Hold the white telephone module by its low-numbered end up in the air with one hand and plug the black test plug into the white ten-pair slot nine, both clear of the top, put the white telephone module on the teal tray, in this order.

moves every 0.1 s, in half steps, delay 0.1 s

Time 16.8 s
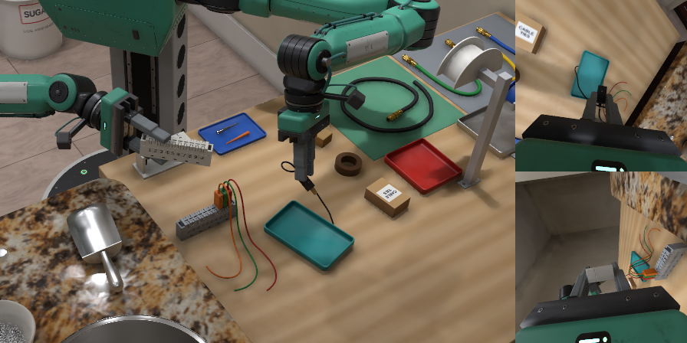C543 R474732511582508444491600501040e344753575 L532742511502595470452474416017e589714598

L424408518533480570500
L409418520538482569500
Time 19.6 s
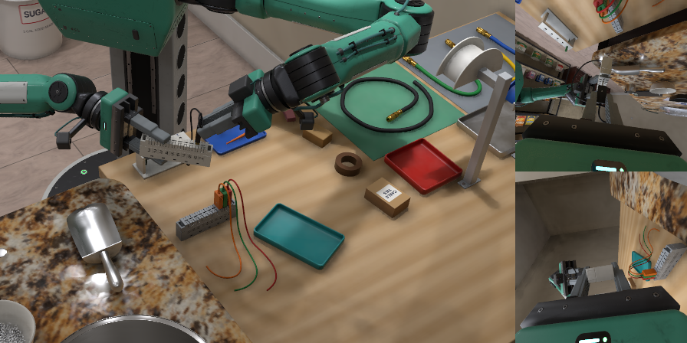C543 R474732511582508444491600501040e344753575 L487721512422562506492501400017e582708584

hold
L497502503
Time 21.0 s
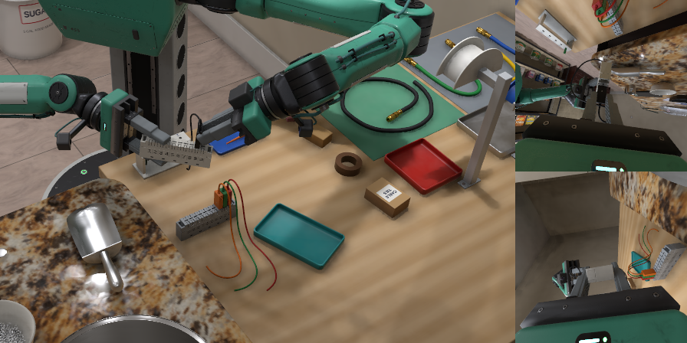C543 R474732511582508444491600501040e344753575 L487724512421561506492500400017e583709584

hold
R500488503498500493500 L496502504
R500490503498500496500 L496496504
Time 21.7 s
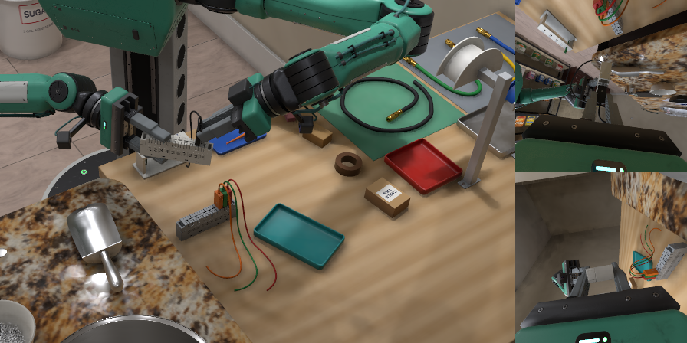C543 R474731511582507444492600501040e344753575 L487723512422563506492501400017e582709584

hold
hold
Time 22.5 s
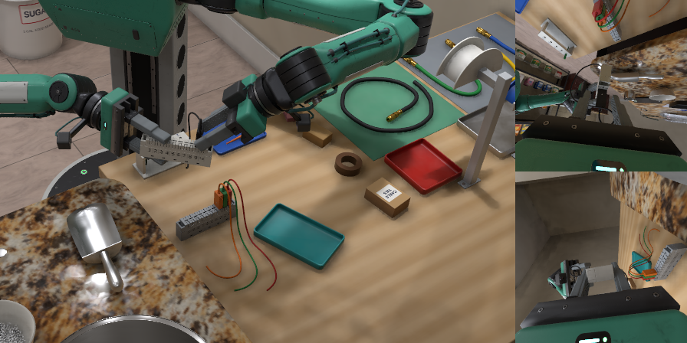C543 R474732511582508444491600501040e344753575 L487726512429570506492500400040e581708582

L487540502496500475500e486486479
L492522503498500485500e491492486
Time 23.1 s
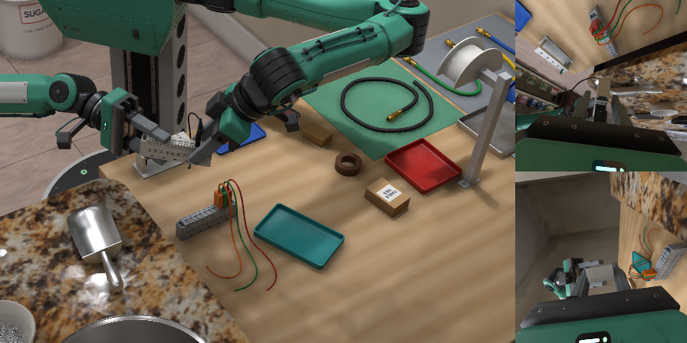C543 R474732511582508444491600501040e344753575 L485734513441581504492500400040e579705579

L497496503499500499460
hold
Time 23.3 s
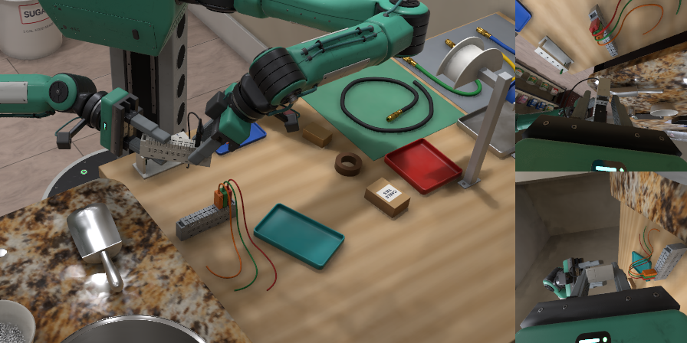C543 R474732511582508444491600501040e344753575 L485734513441581504492499400034e579705579

hold
hold
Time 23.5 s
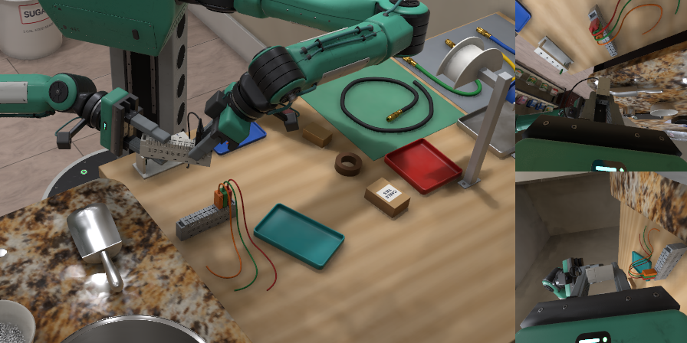C543 R474732511582508444491600501040e344753575 L484734513442581504492499400020e579705578

hold
hold
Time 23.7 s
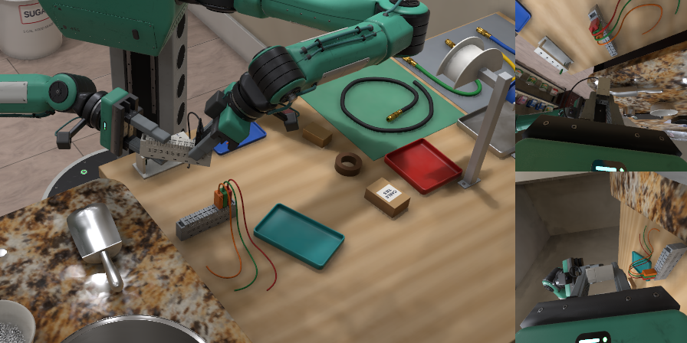C543 R474732511582508444491600501040e344753575 L484734513442581504492499400020e579705579

hold
R497498503500500500529
hold
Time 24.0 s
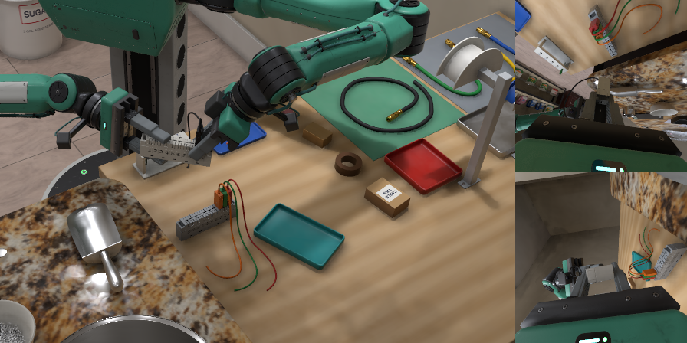C543 R474732511582508444491600501048e344752575 L484734513442581504492499400020e579705579

hold
R500498503 L499498501
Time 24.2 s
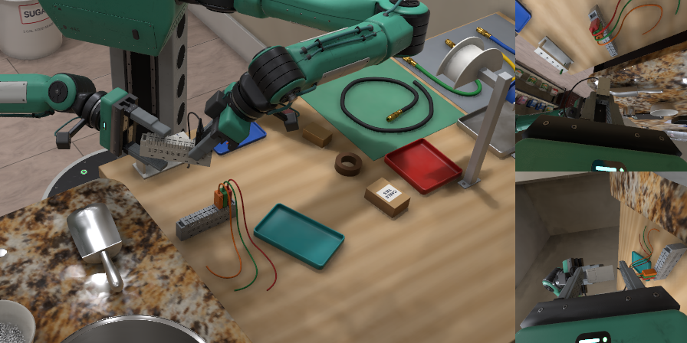C543 R474732511582508444491600501069e344752575 L484734513442581504492499400020e579705579

R491496510
R473494521
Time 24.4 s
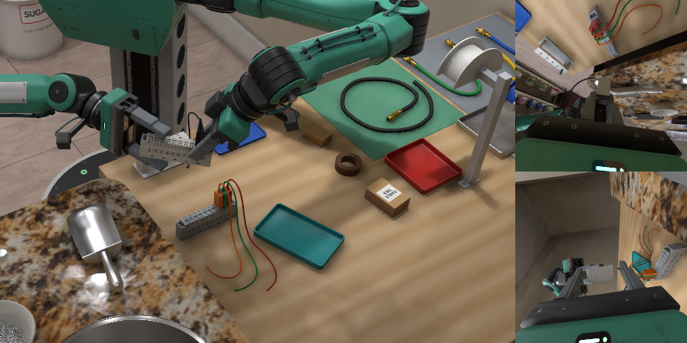C543 R473732511582508444491600501069e344753575 L485734512442581504492499400020e579705578

R449494535 L509498502
R430492550 L526500501
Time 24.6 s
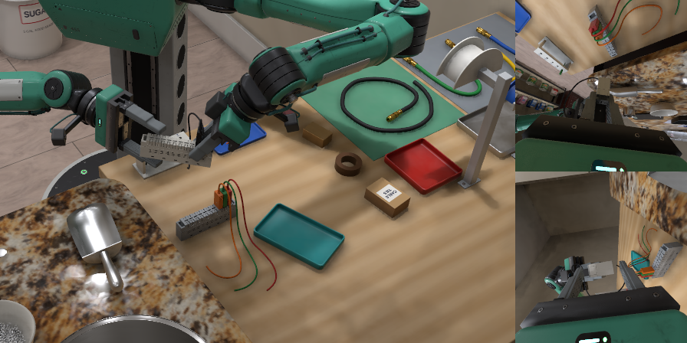C543 R470731513582508444491600501069e342753576 L485734512442581504492499400020e579705578

R424492555 L554504497500504500500
R429492552 L583508491500510497500
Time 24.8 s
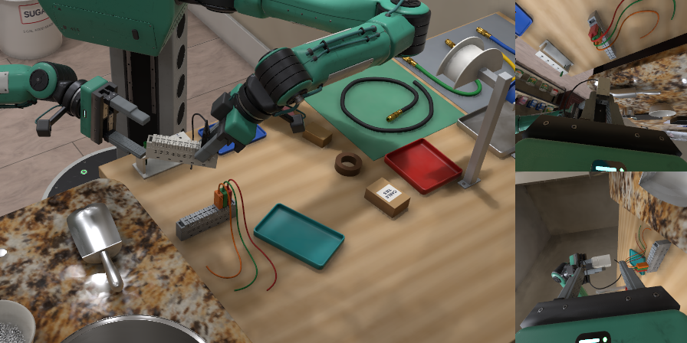C543 R460731520582508444491600501069e331754581 L490735512442581505491499400020e581707581

R444492541e441494530 L603514485498516496500
R463494529e460492521 L608516484498522493500
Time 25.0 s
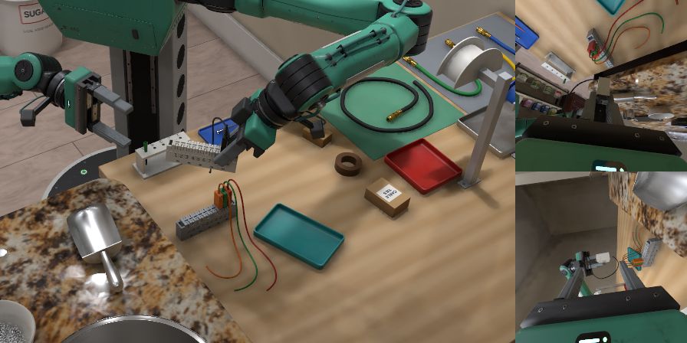C543 R455730524582508444491600501069e327755583 L498736511443582507487499401020e581708583

R480496517e479494511 L610516483497524492500
Re492496503 L609516480497526492500
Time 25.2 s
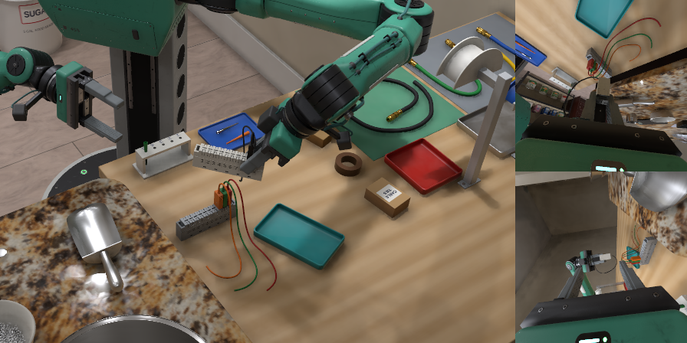C543 R452730526582508444491600501069e322754586 L510738509445583511479499402020e583709584

L607524480498526493500
L602534482498528493500
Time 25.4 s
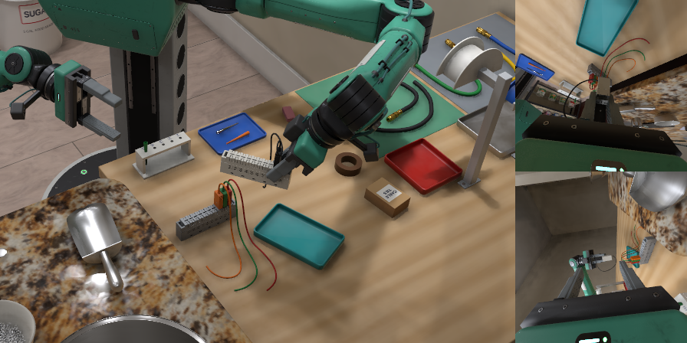C543 R451730526582508444491600501069e321754586 L525741506449584516467498406020e583710584

L590552484498528493500e491498486
L572574489500526494500
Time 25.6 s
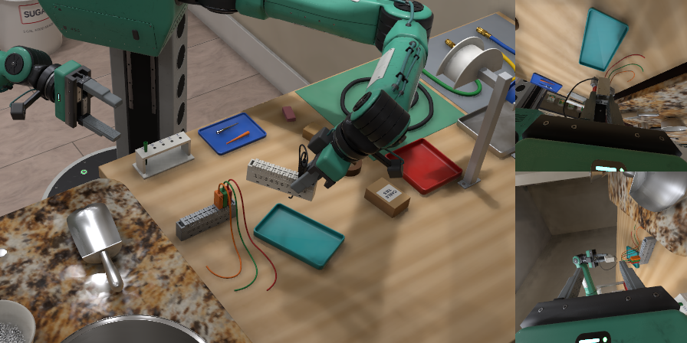C543 R451730526582508444491600501069e321754586 L535747504453585521458499409020e582710583

R497498503 L546588493500522494500
L524594497500518497500
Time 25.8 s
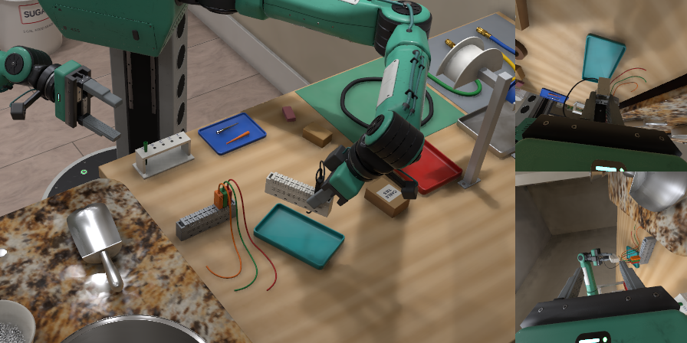C543 R451730526582508444491600501069e321754586 L540753503455586524452500412020e582710582

L507576501499510499500
L500552503
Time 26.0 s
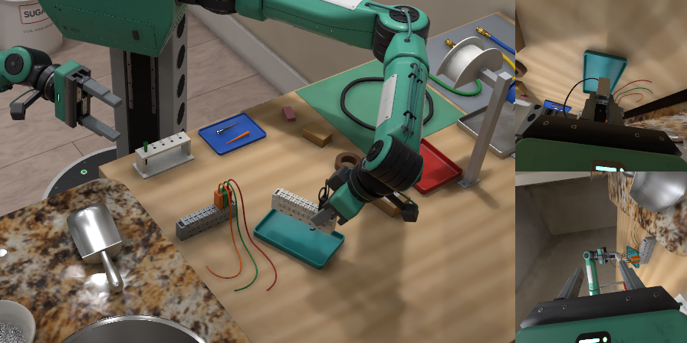C543 R451730526582508444491600501069e321754586 L542764503457586527447500415020e581712581

L499526504
L500508503
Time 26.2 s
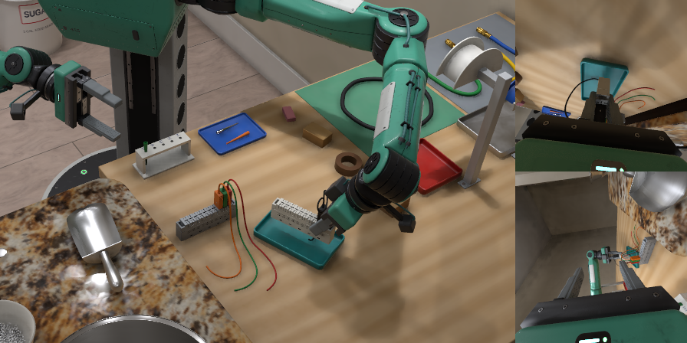C543 R451730526582508444491600501069e321754586 L542769503457586527446500416020e581714581

hold
hold
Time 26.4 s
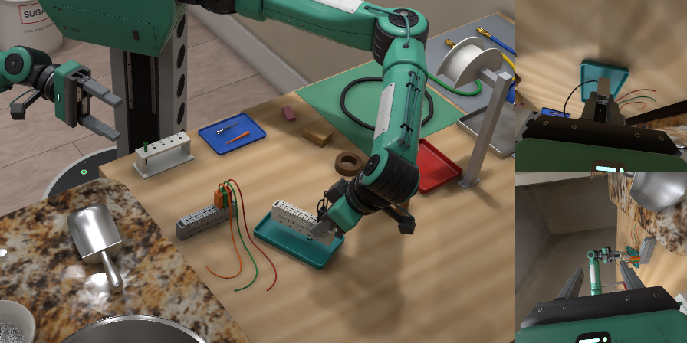C543 R451730526582508444491600501069e321754586 L542769503457586527446500416020e581714581

hold
L497500503
L496504504501502499500
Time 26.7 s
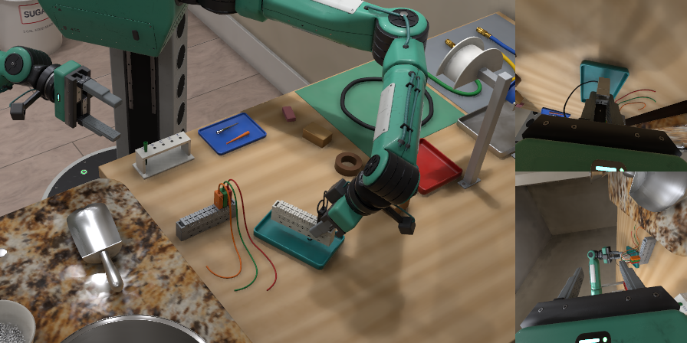C543 R451730526582508444491600501069e321754586 L542769503457586527446500416020e581714581

L496506504
L496508504500502500500
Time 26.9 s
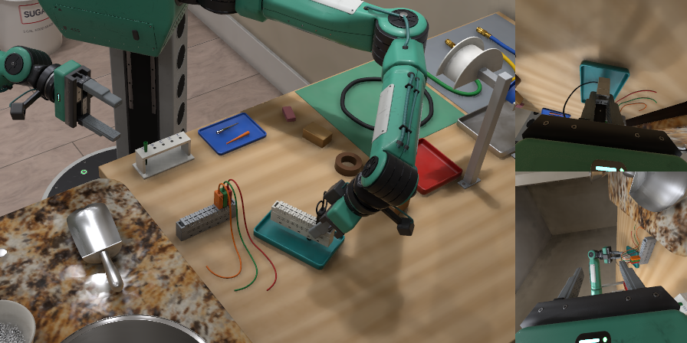C543 R451730526582508444491600501069e321754586 L542770503458587528446500416020e581714580

L496508504
L497508506500502500500
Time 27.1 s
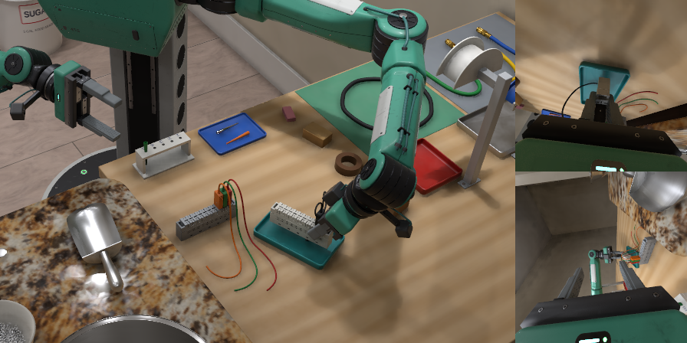C543 R451730526582508444491600501069e321754586 L541771503458586528445500416020e580714580

L497508506
L497508503
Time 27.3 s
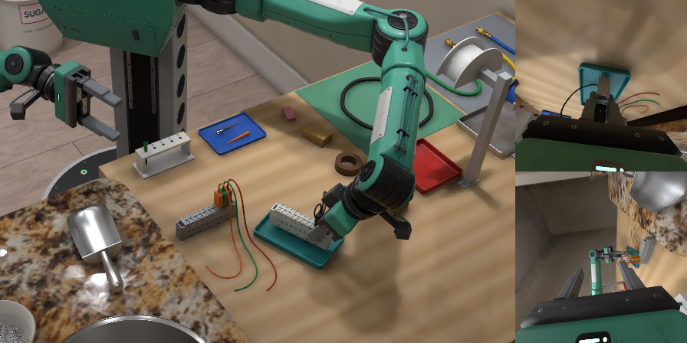C543 R451730526582508444491600501069e321754586 L541773504458586528445500417020e580714580

L497508503
L497508503
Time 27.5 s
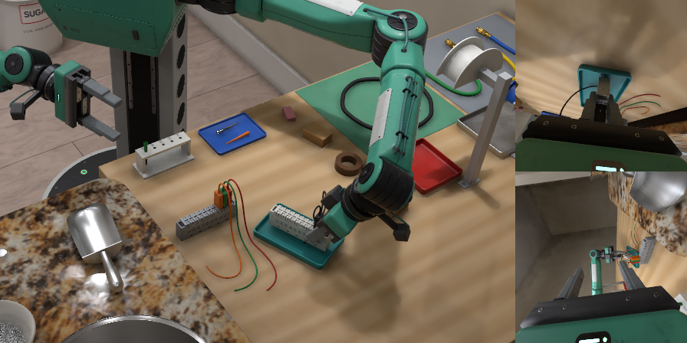C543 R451730526582508444491600501069e321754586 L541774504458586528445500417020e580714580

L499508501
L499508501
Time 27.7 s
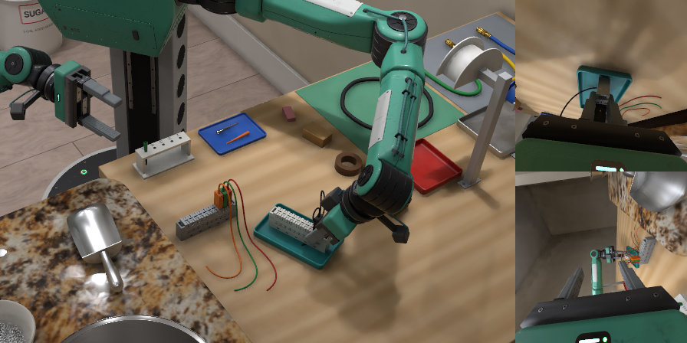C543 R451730526582508444491600501069e321754586 L541775504458586528445501417020e580715580

L499498501
hold
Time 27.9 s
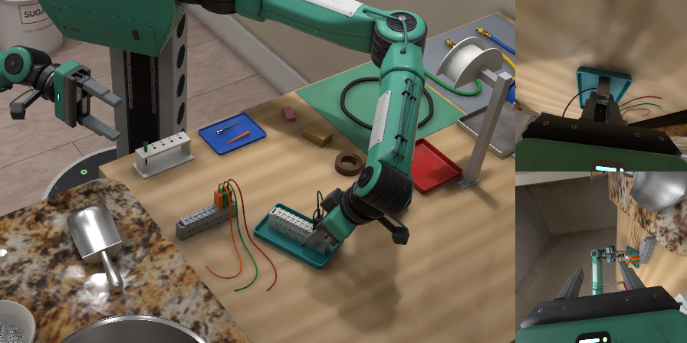C543 R451730526582508444491600501069e321754586 L541775504458586528445500417020e580715580

hold
hold
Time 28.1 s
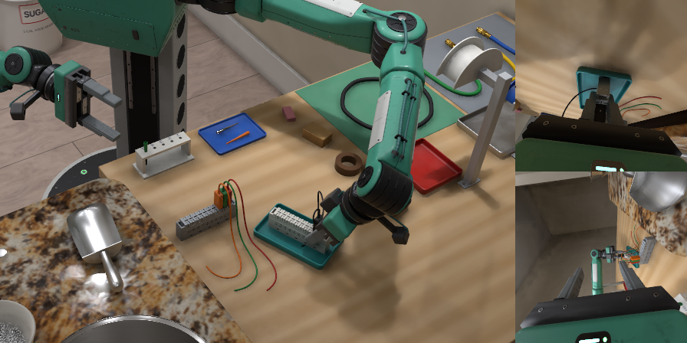C543 R451730526582508444491600501069e321754586 L541775504458586528445500417020e580715580

hold
L500498503
L500498503499500499536
hold
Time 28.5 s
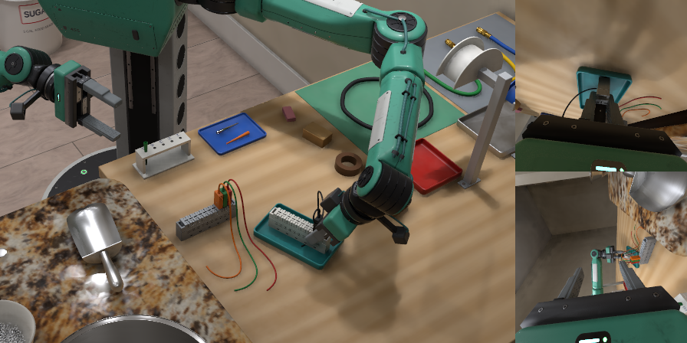C543 R451730526582508444491600501069e321754586 L541775504459587528445500417032e580715580

hold
hold
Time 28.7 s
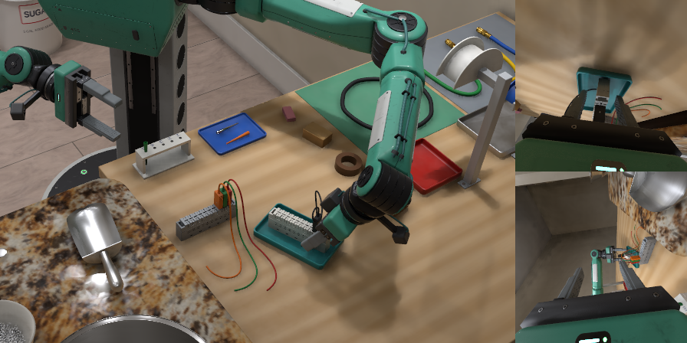C543 R451730526582508444491600501069e321754586 L541775504459587528445500417056e580715580

hold
L501492501
L504486498500500500513
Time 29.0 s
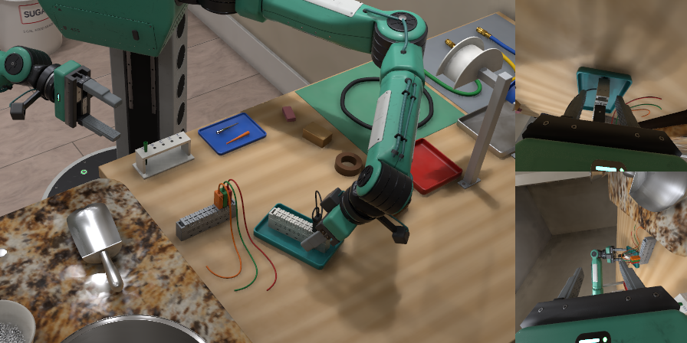C543 R451730526582508444491600501069e321754586 L541775504459587528445500417056e580715580

L510472495
L517458491500500500520
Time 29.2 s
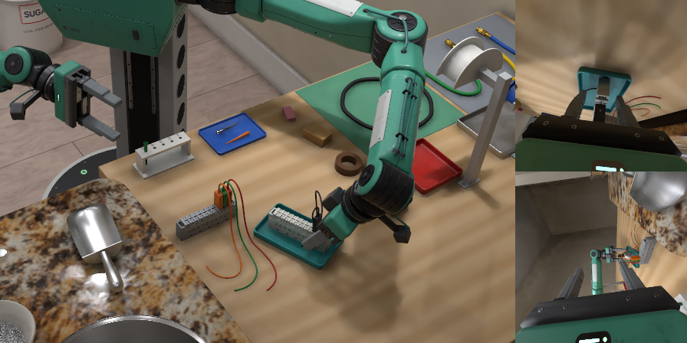C543 R451730526582508444491600501069e321754586 L542774503459587528445500417067e580714580

L521442489
L522432488
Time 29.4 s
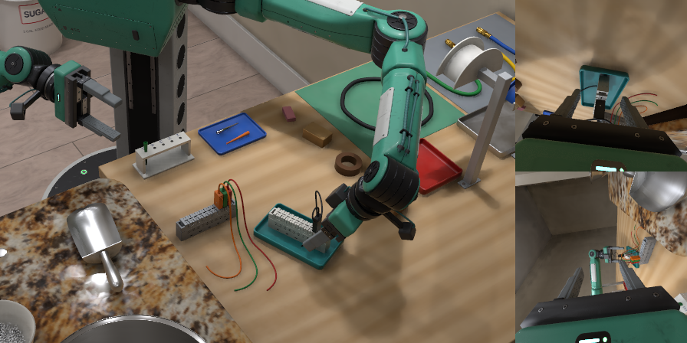C543 R451730526582508444491600501069e321754586 L544769502459587528445500417077e580714579

L518424489
L514424491
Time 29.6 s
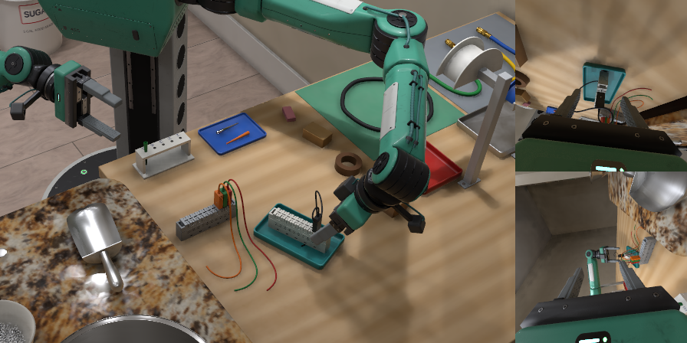C543 R451730526582508444491600501069e321754586 L547761500459587528445500417077e579712578

L512424492
L511426497e488476484
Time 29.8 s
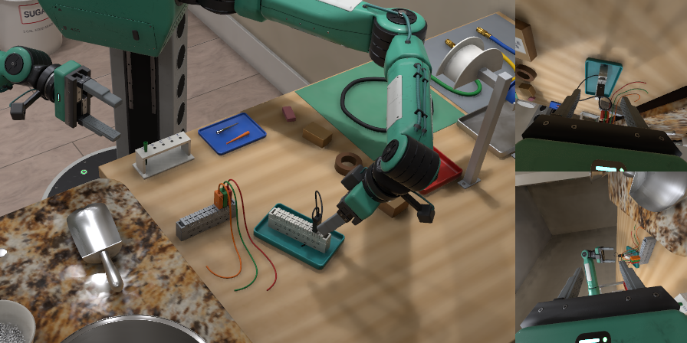C543 R451730526582508444491600501069e321754586 L548755499459587528445500417077e579711577

L507438498
L503458500
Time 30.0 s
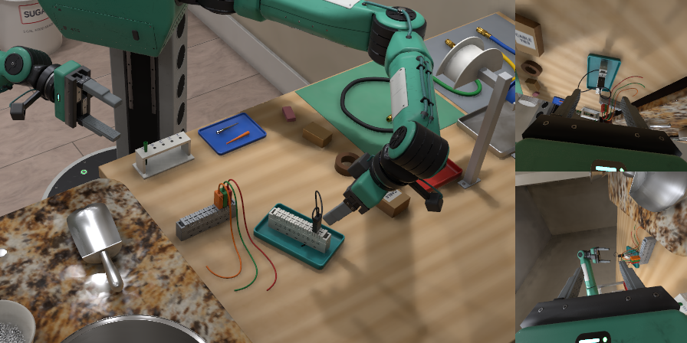C543 R451730526582508444491600501069e321754586 L549748498459587528445500417077e578709576

L500476500
hold
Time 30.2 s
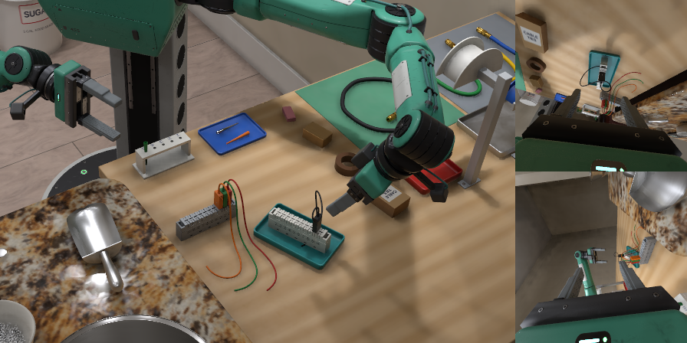C543 R451730526582508444491600501069e321754586 L550742498459587528445500417077e577707575

hold
hold
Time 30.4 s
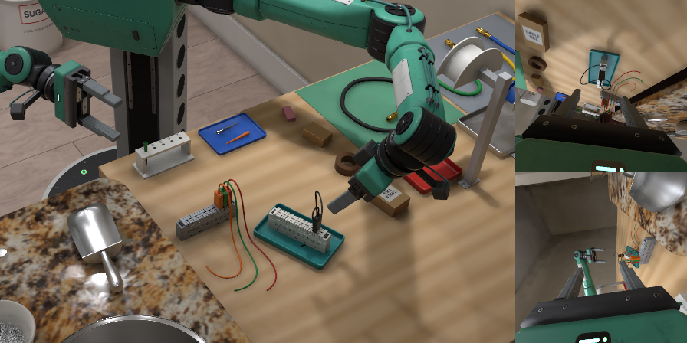C543 R451730526582508444491600501069e321754586 L550742497459587528445500417077e577707575

hold
hold
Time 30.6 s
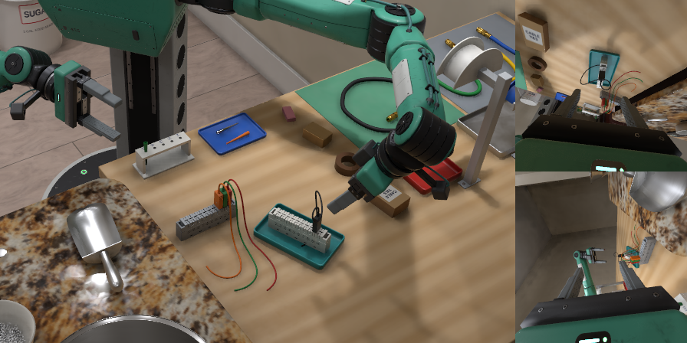C543 R451730526582508444491600501069e321754586 L550742498459587528445500417077e577707575

hold
hold
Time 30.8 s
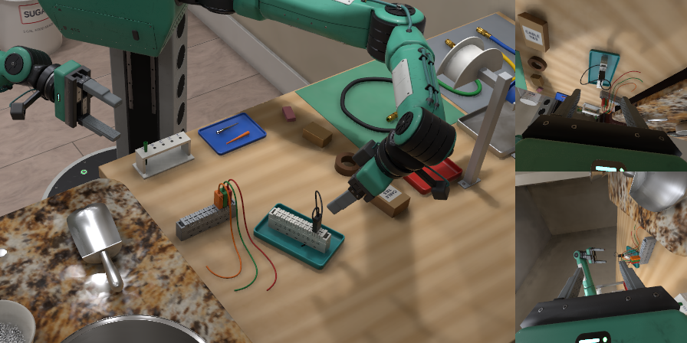C543 R451730526582508444491600501069e321754586 L550742498459587528445500417077e577707575

hold
hold
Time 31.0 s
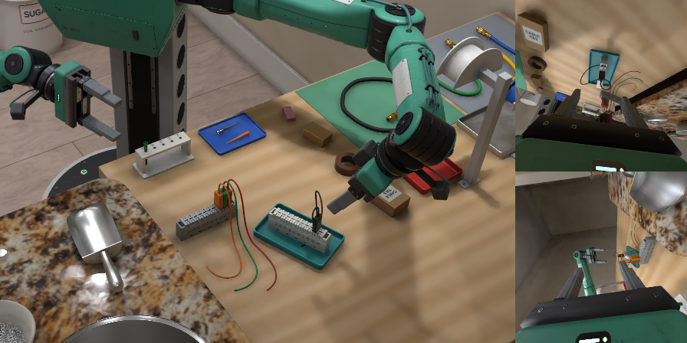C543 R451730526582508444491600501069e321754586 L550742498459587528445500417077e577707575

hold
hold
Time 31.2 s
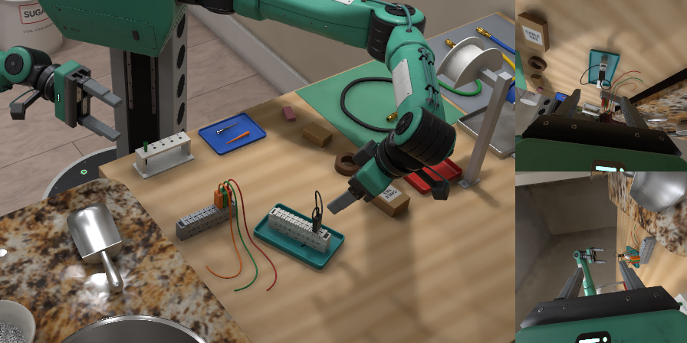C543 R451730526582508444491600501069e321754586 L550742498459587528445500417077e577707575

done
